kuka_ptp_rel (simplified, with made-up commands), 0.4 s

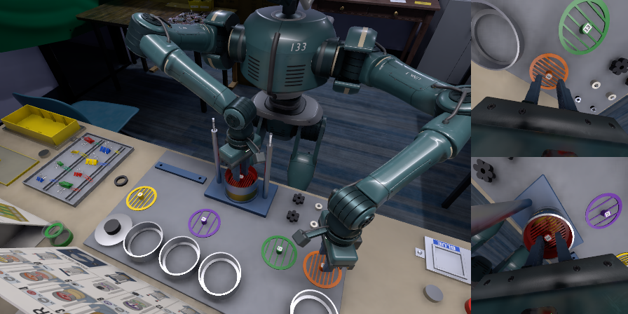R joints 112 10 -116 103 -72 65 15, 392 3 102, 1 0 -100, 93 -37 0, 23. L joints 101 44 -117 83 -79 72 -31, 526 279 62, 0 0 -100, -92 -39 0, 30. Torso joints 348. Base. Camera 859 208 672, -64 -30 -70, -41 91 -2

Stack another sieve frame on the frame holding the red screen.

R: PTP_REL {A1 -3.27, A2 1.67, A3 0.82, A4 -13.72, A5 1.61, A6 4.86, A7 -28.07}
L: PTP_REL {A1 0.08, A2 0.07, A3 0.01, A4 0.10, A5 0.00, A6 0.04, A7 0.02}
L: GRIP(30.6)
